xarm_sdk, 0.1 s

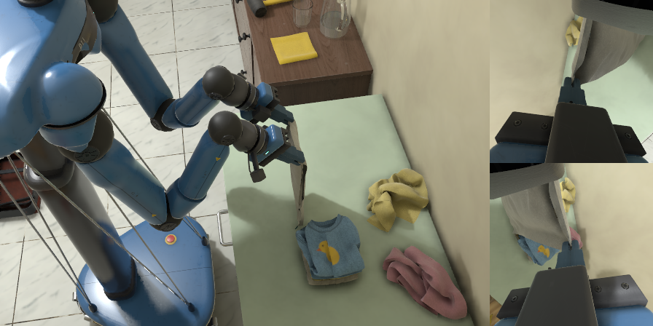R 524 -164 1163, 74 2 -67, 67 -2 74, 4. L 522 -34 1162, 74 -2 -67, -67 -4 -74, 2. Base. Camera 352 -887 2172, 4 58 -81, 99 -13 -5
right.set_servo_cartesian([524.4, -164.2, 1163.3, 132.4, -1.6, 90.2])
right.set_gripper_position(32)
left.set_servo_cartesian([522.2, -34.0, 1162.1, -132.4, -2.4, -89.5])
left.set_gripper_position(20)
base.move(0.0, 0.0, 0.0)

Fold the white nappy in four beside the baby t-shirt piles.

right.set_servo_cartesian([522.5, -169.7, 1163.6, 132.2, -2.0, 90.1])
right.set_gripper_position(0)
left.set_servo_cartesian([520.4, -38.5, 1162.8, -132.3, -2.0, -89.4])
left.set_gripper_position(0)
base.move(-8.5, -25.6, 0.0)
